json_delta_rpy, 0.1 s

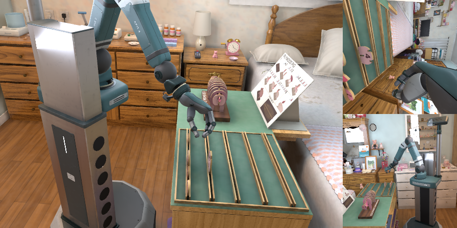R -21 -531 214, -56 -41 -72, 60 -80 -2, 9, tips 15 35 124, 21 59 125, 5 59 125. Base. Camera -721 -840 706, 75 45 -49, 53 -85 3

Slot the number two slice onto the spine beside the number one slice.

{"arm": {"grip": 0.10}, "base": {"forward": 5.4, "left": -0.1, "turn_left": -1.6}}
